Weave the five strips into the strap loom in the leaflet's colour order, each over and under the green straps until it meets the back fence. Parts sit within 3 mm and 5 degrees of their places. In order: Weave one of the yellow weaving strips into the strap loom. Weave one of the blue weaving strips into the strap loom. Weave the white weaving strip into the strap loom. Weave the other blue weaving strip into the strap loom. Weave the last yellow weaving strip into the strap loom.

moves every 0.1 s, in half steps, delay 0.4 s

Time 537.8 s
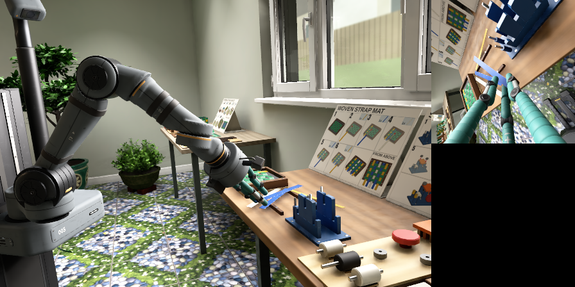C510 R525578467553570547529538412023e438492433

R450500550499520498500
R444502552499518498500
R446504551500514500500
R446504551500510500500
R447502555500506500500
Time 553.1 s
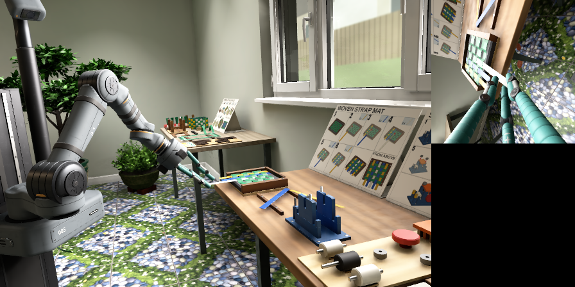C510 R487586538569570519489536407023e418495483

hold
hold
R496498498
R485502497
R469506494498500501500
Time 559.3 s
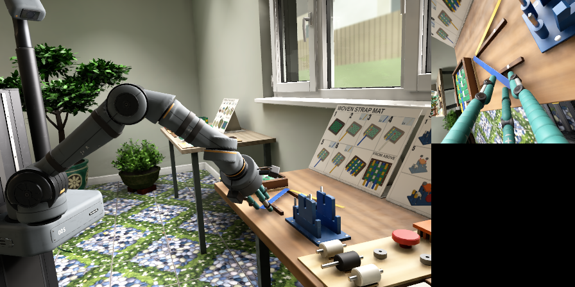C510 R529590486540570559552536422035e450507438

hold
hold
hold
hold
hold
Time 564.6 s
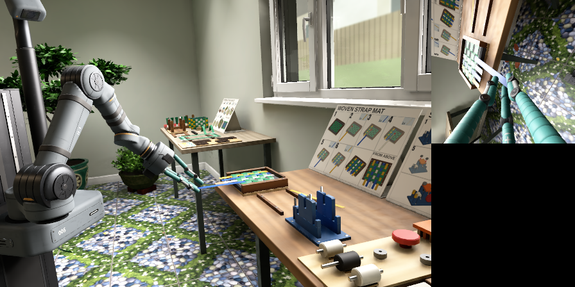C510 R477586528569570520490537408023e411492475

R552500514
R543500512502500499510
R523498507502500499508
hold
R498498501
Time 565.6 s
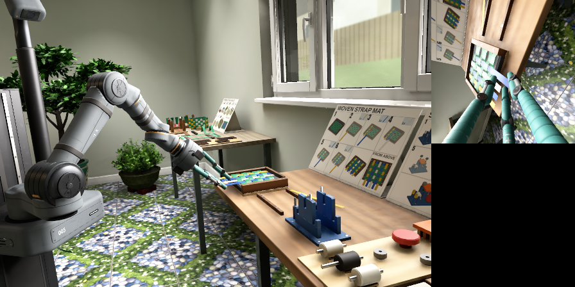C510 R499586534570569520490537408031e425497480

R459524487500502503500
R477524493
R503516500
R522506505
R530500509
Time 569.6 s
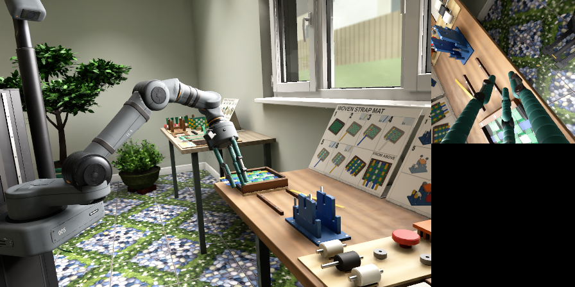C510 R514579507527586457405517475037e451505500

B501500500
B507504500
B518512500
B531520500
B541526500
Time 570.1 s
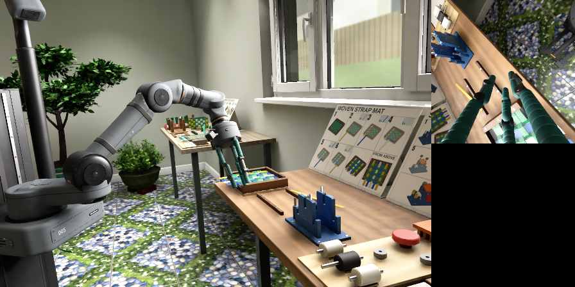C510 R514579506525586456404517479037e452506501

B547530499
B549531499
B547530500
B541526500
B532520500
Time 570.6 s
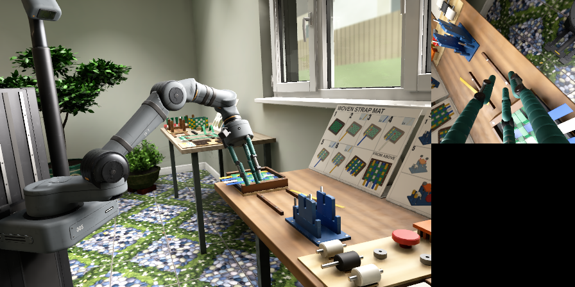C510 R528578510525586456404517479037e466506505

B520513500
hold
hold
hold
hold
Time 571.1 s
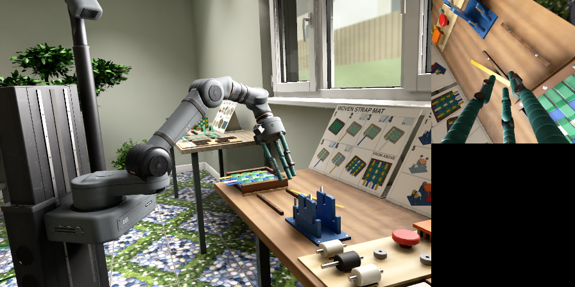C510 R555579517525586456404517479037e493506512

hold
hold
R500502500
R503516500
R506530501
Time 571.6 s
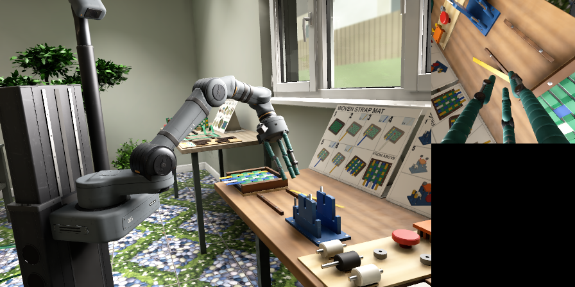C510 R557578518525586456404517479037e495506513

R506538498501500502500
R505540496
R506534495
R505526496
R503516498
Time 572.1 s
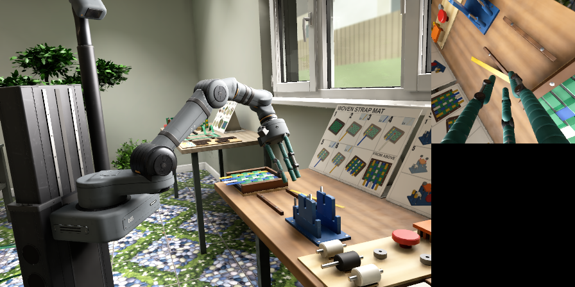C510 R558582518525586456404517479037e496507513

R502510499
hold
hold
R500500500500500500483
hold
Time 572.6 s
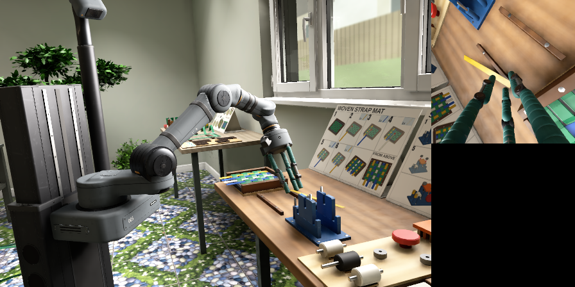C510 R559590517524586456404517479037e498511513

hold
hold
hold
R501500502
hold
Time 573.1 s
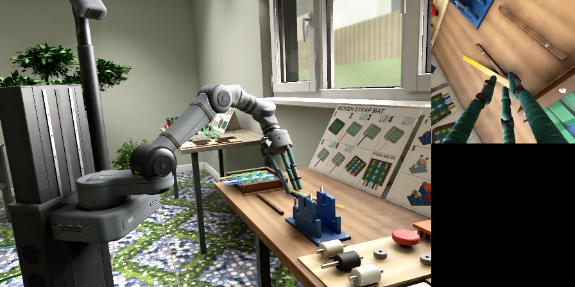C510 R559590517524587456404517480029e498511513

hold
R501484502500498497500
R501464502499498493500
R496448501498500491500
R492446499498498491500
R486462501498494494500
R483480501500492497500
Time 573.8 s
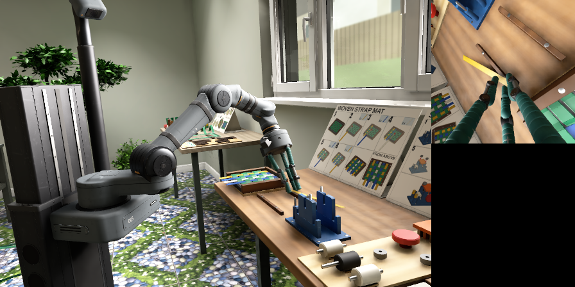C510 R559589517525586456404517479023e497510512

R487494500
R494500499500498500500
hold
hold
R502500499
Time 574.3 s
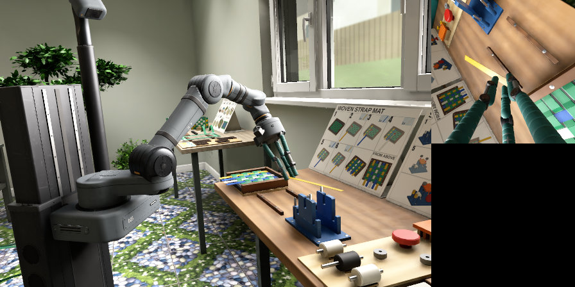C510 R556578517533584457406524475023e491503509

hold
R494500502500496500500
R481500502500490500500
R466498502500484497500
R453498505502478499500
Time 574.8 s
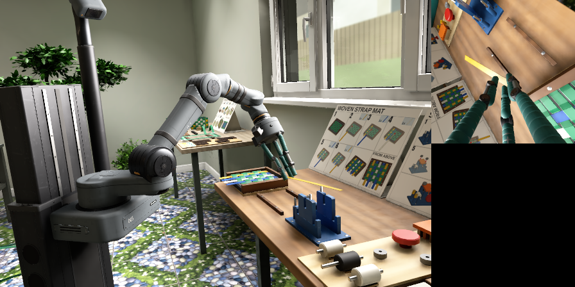C510 R556578517533584457406524474023e490502509

R444500507502472499500
R442500508502470499500
R441500506501472502500
R441500506501472502500
R441500506503472500500
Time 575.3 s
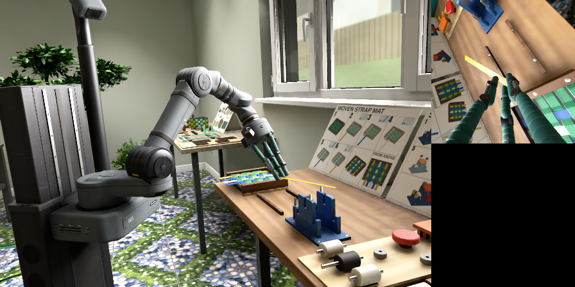C510 R547578518541584463412525460023e483497505

R441500506502472499500
R443500505500470500500
R443500505501472502500
R441500506501472502500
R441500506503470500500
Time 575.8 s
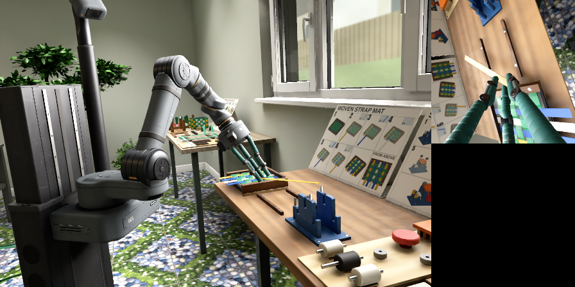C510 R531578520551583477427528438023e469489494

R443500505503470500500
R443500505501472502500
R442500508501472502500
R442502508501472502500
R443502505503470500500
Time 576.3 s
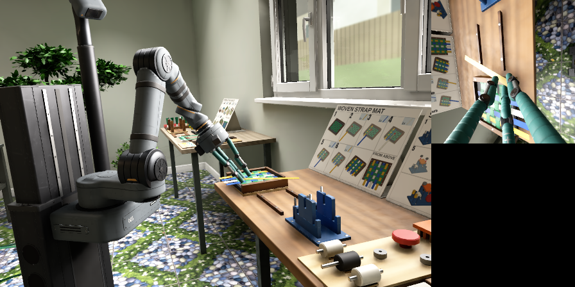C510 R515578521557582494448530420023e457483483

R443500505503472500500
R450500504501476502500
R463500504500482503500
R480502503500488503500e488500484
R491502502500494500500e491502492
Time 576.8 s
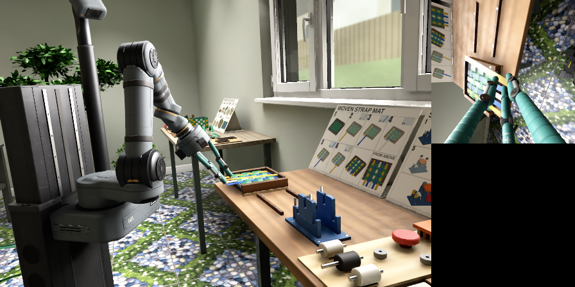C510 R499578523557581512472533410023e450480472

hold
hold
hold
B496497500
B486491500
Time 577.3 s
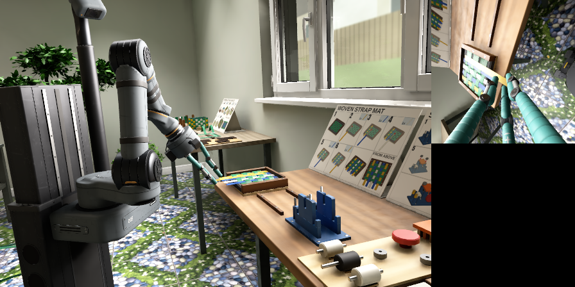C510 R492578523555582519483533407023e447479466

B473483500
B462476500
B457473500
B458473500
B466478500
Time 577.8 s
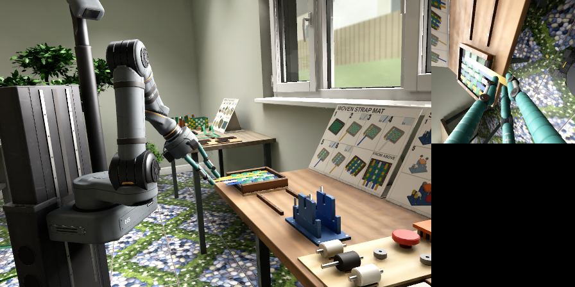C510 R488579522554582519483533407023e444480465

B479486500
hold
hold
hold
hold
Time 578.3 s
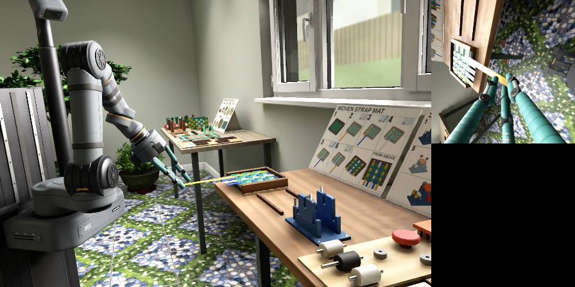C510 R464578515555581519483533407023e420480458

hold
hold
R501516502
R501530502
R502536503
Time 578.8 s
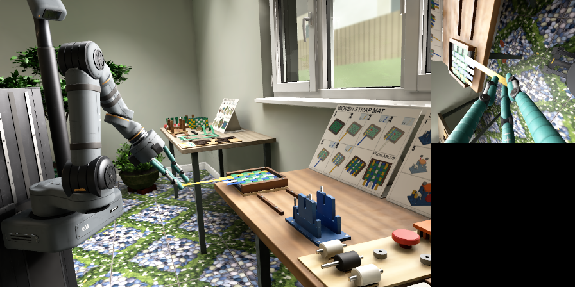C510 R464578515555582519483533407023e418480458

R501532502
R498518501
hold
R500500500
hold
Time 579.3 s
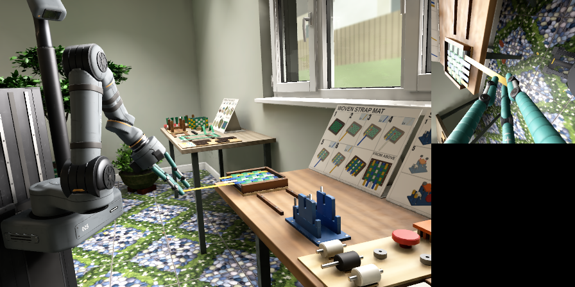C510 R464585516555582519483533407023e419481462

hold
hold
R510500502497500500500
R519500505496500498500
R530500509
R536498510
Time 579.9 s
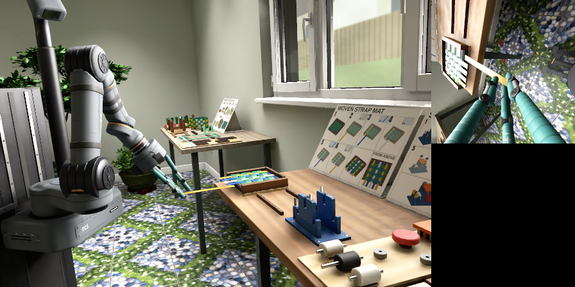C510 R464586516555582519483533407023e419481464

R542498510
R546498512
R552498514
R559500517
R566500519
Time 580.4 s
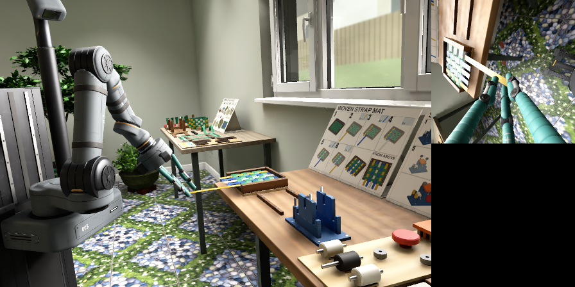C510 R470586518555582517483531406023e421482467

R566498519
R565498517
R563498518
R558498515
R547498514499500498510
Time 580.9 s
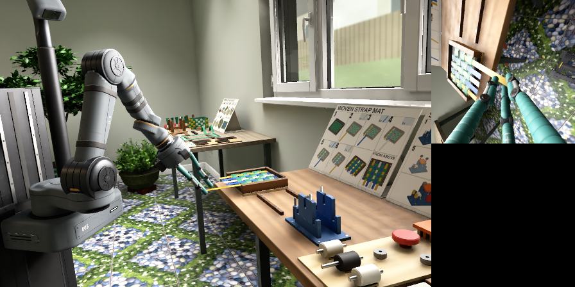C510 R485586522555582517483531406023e428484471

R526498507499500498508
R508498504
hold
R497498500
R488502497501500494500
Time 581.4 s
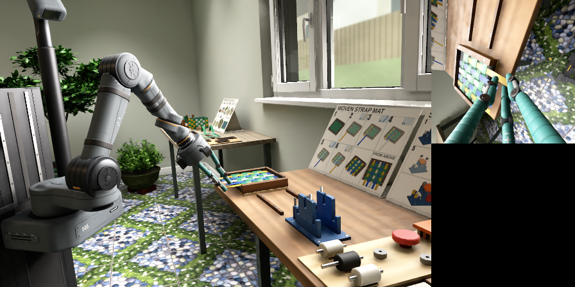C510 R501586526555582517483531406023e437486477

R474506493502500490500
R459510487503500488500
R450514486502500486500
R458522490501500489500
R475526494
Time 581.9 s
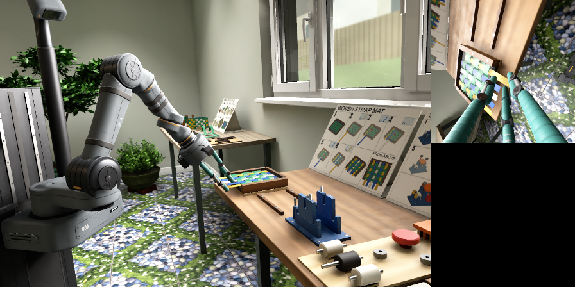C510 R501586526557581517484531406031e436487477

R500520500
R519508505
R526500507
R526498507
R519500505
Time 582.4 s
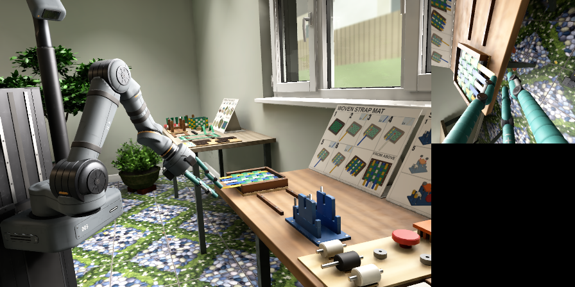C510 R491591523565574518487534407031e429490477

R512500503
R507498502
hold
hold
hold
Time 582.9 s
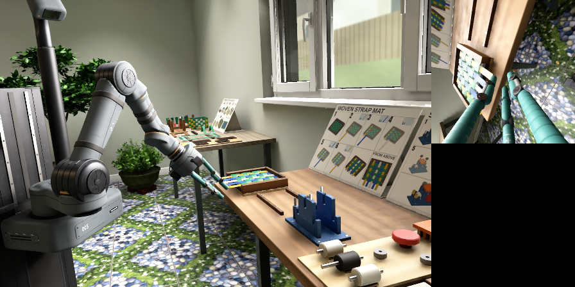C510 R497592525564575518487534407032e432491478

R485486494
R471466490
R468436485500500497500
R470416478500500497539
R470410473500500497500
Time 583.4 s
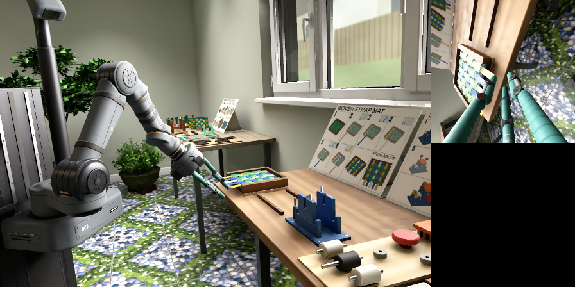C510 R498591525564575518487534407032e433491478

R470414473501500494500
R477432478501500494500
R483452483
R493474491
hold
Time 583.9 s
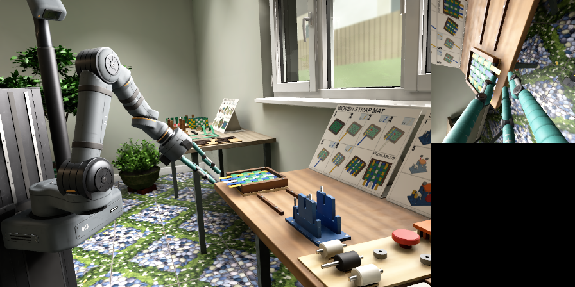C510 R489574520566573519488535407036e424482465

hold
hold
R500500500
hold
hold
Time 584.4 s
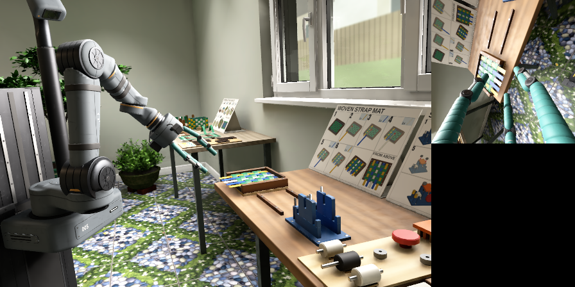C510 R485562516567571520489536407070e419479455

hold
hold
hold
hold
hold
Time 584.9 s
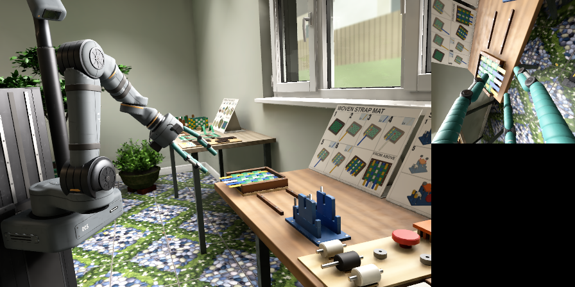C510 R485563517567571519489536407071e420479455

hold
hold
hold
hold
hold
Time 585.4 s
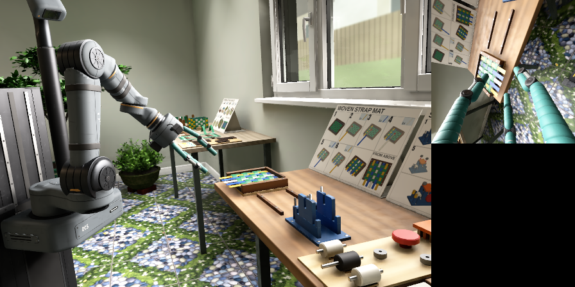C510 R485563517567571519489536407071e420479455

done
